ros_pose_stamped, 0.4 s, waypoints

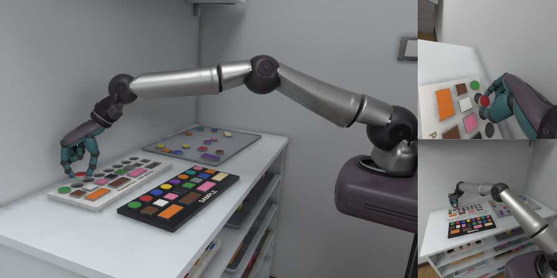R 707 433 45, 0 0 -100, 64 76 0, 15, tips 15 25 124, 16 65 125, 7 45 63, -10 42 56, -22 42 51. Base. Camera 36 931 362, 50 -83 -27, -85 -53 5
pose: {position: {x: 0.7073, y: 0.4333, z: 0.0446}, orientation: {x: -0.343, y: -0.939, z: 0.000, w: 0.001}}
gripper: {position: 0.0146}
thumb: {thumb_x: 0.0152, thumb_y: 0.0254, thumb_z: 0.1239}
index: {index_x: 0.0156, index_y: 0.0651, index_z: 0.1252}
middle: {middle_x: 0.0067, middle_y: 0.0449, middle_z: 0.0630}
ring: {ring_x: -0.0103, ring_y: 0.0424, ring_z: 0.0560}
little: {little_x: -0.0219, little_y: 0.0419, little_z: 0.0505}
base: {forward: 0.0000, left: 0.0000, turn_left: 0.000}

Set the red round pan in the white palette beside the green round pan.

pose: {position: {x: 0.7065, y: 0.4440, z: 0.0403}, orientation: {x: -0.335, y: -0.942, z: -0.001, w: 0.000}}
gripper: {position: 0.0003}
thumb: {thumb_x: 0.0162, thumb_y: 0.0358, thumb_z: 0.1216}
index: {index_x: 0.0170, index_y: 0.0543, index_z: 0.1221}
middle: {middle_x: 0.0067, middle_y: 0.0450, middle_z: 0.0630}
ring: {ring_x: -0.0105, ring_y: 0.0426, ring_z: 0.0558}
little: {little_x: -0.0212, little_y: 0.0410, little_z: 0.0509}
base: {forward: 0.0000, left: -0.0001, turn_left: 0.000}
